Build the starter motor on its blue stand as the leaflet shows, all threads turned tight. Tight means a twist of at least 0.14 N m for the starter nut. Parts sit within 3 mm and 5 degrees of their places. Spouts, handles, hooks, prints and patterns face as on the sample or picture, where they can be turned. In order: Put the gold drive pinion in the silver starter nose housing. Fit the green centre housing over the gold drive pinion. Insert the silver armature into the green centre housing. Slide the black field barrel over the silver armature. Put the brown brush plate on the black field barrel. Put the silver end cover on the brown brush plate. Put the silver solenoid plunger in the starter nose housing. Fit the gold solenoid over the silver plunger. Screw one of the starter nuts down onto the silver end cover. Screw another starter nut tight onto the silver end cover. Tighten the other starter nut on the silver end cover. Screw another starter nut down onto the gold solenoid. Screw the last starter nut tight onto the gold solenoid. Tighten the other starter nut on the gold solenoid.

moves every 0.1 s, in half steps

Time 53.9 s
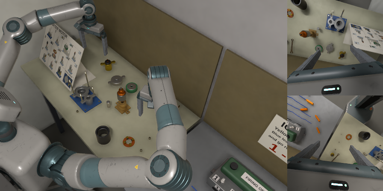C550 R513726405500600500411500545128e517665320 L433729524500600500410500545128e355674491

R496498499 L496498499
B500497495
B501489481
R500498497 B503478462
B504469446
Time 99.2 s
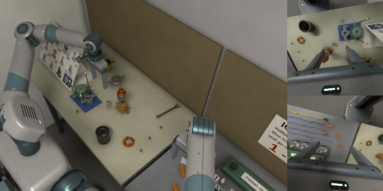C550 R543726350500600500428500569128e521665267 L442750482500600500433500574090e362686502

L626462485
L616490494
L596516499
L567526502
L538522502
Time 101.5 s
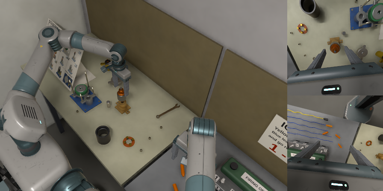C550 R543726350500600500428500569128e521665267 L470766481500600500433500574080e387691501

L496588500e508546511
L496566498
L496542498
hold
hold
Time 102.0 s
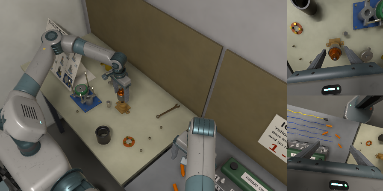C550 R543726350500600500428500569128e521665267 L470776481500600500433500574080e388698502

hold
hold
L498498499500500500460
L498498499500500500460
L498498499500500500460
L497498501500500500490
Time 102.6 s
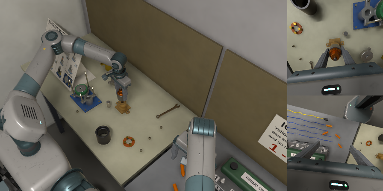C550 R543726349500600500428500569128e521665267 L470777481500600500433500574051e388698502

L497498501500500500490
L497498501500500500490
L497494501
L497474501
L497448501
L498408499
L494378499e490440485
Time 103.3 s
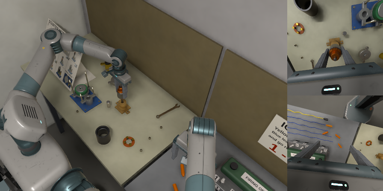C550 R543726350500600500428500569128e521665267 L470772481499600500433500574051e387696502

L480358503e476434485
L463360510e461436488
L430386521e430456499
L399418532e403474507
L375448540e380492513
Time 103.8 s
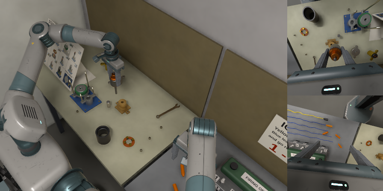C550 R543726349500600500428500569128e521665267 L460748484500600500433500574051e378685500

L363464545e368504514
L360472546e366512510
L358476545e364518505
L358480545e367524499
L359484543e365530494
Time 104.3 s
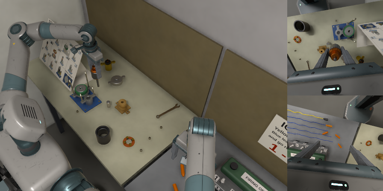C550 R543726350500600500428500569128e521665267 L436744492500600500433500574051e352687502

L359490543e370534490
L361498544e372542486
L377524539e383550485
L397550531e403556487
L432564521e434550492
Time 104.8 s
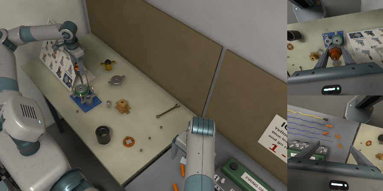C550 R542726350500600500428500569128e521665267 L410748501500600500433500574051e328696500

L460562511e461542497
L483542502e482524500
Le493512501
hold
hold
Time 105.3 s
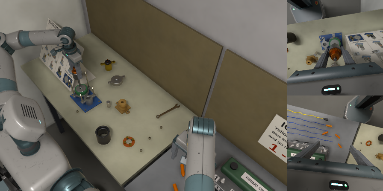C550 R543726350500600500428500569128e521665267 L407756502500600500433500574051e323701499

hold
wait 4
L502494496
hold
hold
hold
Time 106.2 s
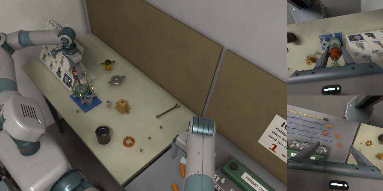C550 R543726350500600500428500569128e521665267 L407756502500600500433500574051e323701499

hold
L497498496
L498504495501502498500
L498514495
L497522496
L497526496
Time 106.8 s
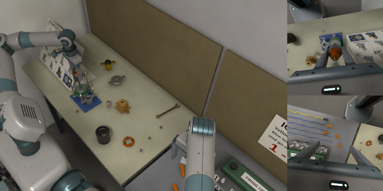C550 R543726350500600500428500569128e521665267 L407759501500600500433500575051e323702499

L498528499
L499528497
L499528497
L499528497
L496528498e497508501
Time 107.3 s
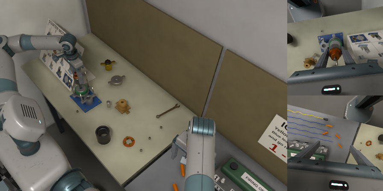C550 R543726350500600500428500569128e521665267 L407765502500600500433500575051e322705500

L499528497e499506502
L499528497e504506502
L499528497e505508503
L499530497e501512503
L499528497e501510503
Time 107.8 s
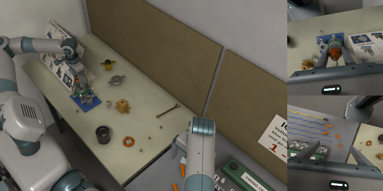C550 R543726350500600500428500569128e521665267 L407772502500600500433500575051e322707500

L496528498e499510502
L498522499e505510503
L499514497e504506502
L499506497e504502502
hold
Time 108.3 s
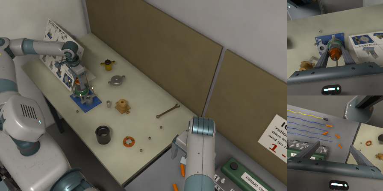C550 R543726350500600500428500569128e521665267 L407776502500600500433500575051e322708500

hold
hold
hold
L498494499
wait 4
L499494497
hold
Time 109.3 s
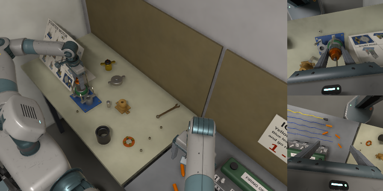C550 R543726350500600500428500569128e521665267 L407776502500600500433500575051e321708500

hold
L499498497500500500519
hold
hold
hold
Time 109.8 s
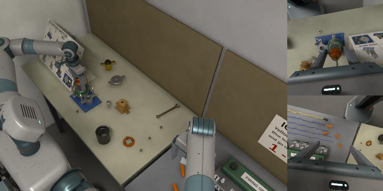C550 R543726350500600500428500569128e521665267 L407776501500600500433500575070e322708500

hold
L498502499
L498496499
L499470497
L499436497
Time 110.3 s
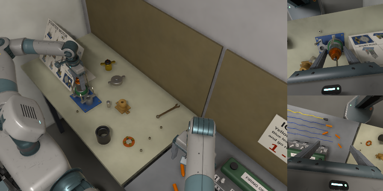C550 R543726350500600500428500569128e521665267 L407775502500600500433500575070e322708500

L500396496
L505374487
L518372462e530438498
L534392432
L551434400
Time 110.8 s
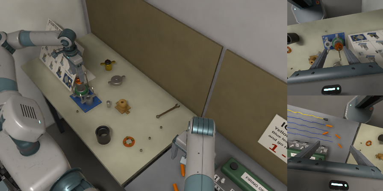C550 R542726350500600500428500569128e521665267 L410753496501600500433500575070e325700500

L561478381
L566514372
L568534368e601466515
L568542368e613468513
L569544367e624468509
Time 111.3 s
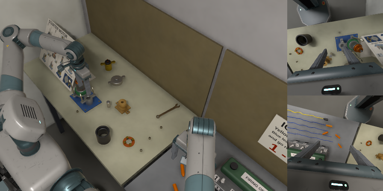C550 R543726350500600500428500569128e521665267 L423756472500600501433499575070e342691502

L569546367e635472506
L569546367e646474498
L569546367e654478491
L567546366e662480482
L566546367e665486475
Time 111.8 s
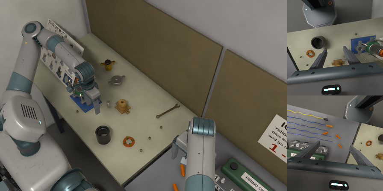C550 R543726350500600500428500569128e521665267 L435764450500600501433499575070e369686502

L565546374e663492467
L556548391e642502467
L542546416
L524534447
hold
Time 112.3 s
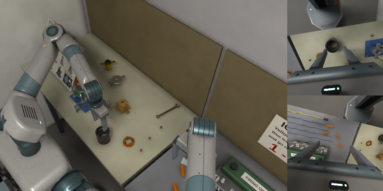C550 R543726349500600500428500569128e521665267 L446773430500600501433499575070e396685495

hold
L497502496498500499500
hold
hold
hold
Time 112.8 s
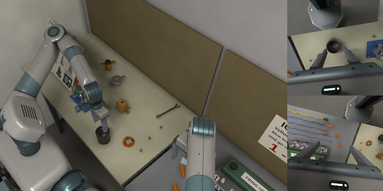C550 R543726349500600500428500569128e521665267 L446774429500600500433500575070e397686495

L498498499
L497498501
L496498503
hold
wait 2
L496504498500500500530
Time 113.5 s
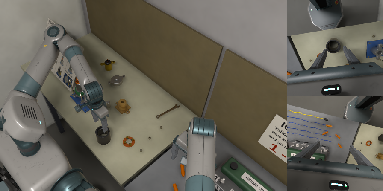C550 R543726349500600500428500569128e521665267 L446774429500600500433500575070e397686495

L499526493
L502552488
L505574487
L503584490
L500576496
